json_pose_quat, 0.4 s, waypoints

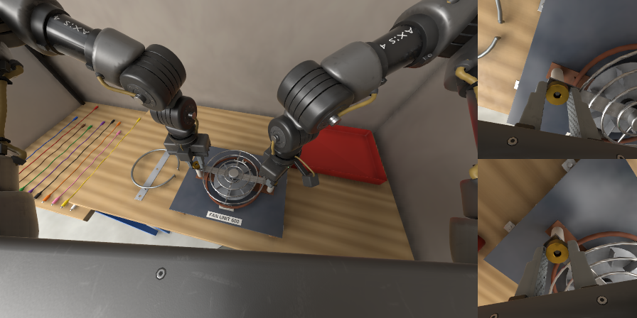R 351 -90 153, 0 0 -100, -76 66 0, 27. L 397 156 152, 0 0 -100, -3 -100 0, 27. Base. Head 3 55. Camera 122 3 584, 57 3 -82, 5 -100 0
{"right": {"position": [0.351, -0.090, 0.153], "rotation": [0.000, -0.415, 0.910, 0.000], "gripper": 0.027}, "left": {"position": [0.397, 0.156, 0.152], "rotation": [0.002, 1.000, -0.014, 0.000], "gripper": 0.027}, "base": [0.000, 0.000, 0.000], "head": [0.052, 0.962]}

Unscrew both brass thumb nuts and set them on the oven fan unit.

{"right": {"rotation": [0.000, -0.684, 0.729, 0.000], "gripper": 0.021}, "left": {"position": [0.398, 0.157, 0.153], "rotation": [0.002, 0.951, 0.309, 0.000], "gripper": 0.021}}
